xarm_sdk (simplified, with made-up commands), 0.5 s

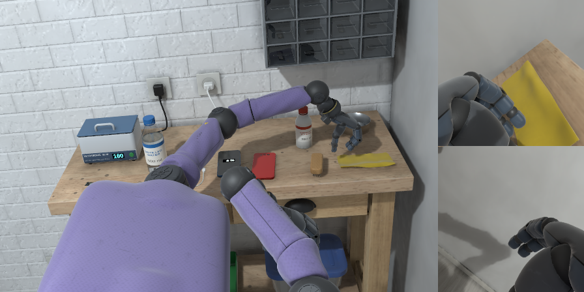R 410 58 128, 0 0 -100, 100 0 0, 83, tips 17 -11 104, 26 92 107, 7 92 107. L 627 572 55, -6 -2 -100, -99 -13 7, 34, tips 27 1 106, 26 -48 107, 7 -48 107. Camera 356 -773 864, -8 86 -50, 99 3 -11
right.set_servo_cartesian([409.7, 57.5, 128.0, -179.8, 0.2, 90.0])
right.set_gripper_position(850)
right.move_thumb(16.7, -10.8, 104.2)
right.move_index(26.3, 91.8, 106.6)
right.move_middle(7.2, 91.8, 106.6)
left.set_servo_cartesian([626.8, 571.6, 54.9, 176.2, -0.7, -82.2])
left.set_gripper_position(352)
left.move_thumb(26.8, 1.4, 105.7)
left.move_index(26.3, -48.4, 106.8)
left.move_middle(7.2, -48.4, 106.8)

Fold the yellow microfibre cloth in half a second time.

right.set_servo_cartesian([409.6, 57.6, 128.0, -179.8, 0.2, 90.0])
left.set_servo_cartesian([622.2, 568.9, 54.8, 176.2, -0.1, -89.6])
left.set_gripper_position(349)
left.move_thumb(26.7, 1.8, 105.9)
left.move_index(26.3, -48.2, 106.7)
left.move_middle(7.2, -48.2, 106.7)
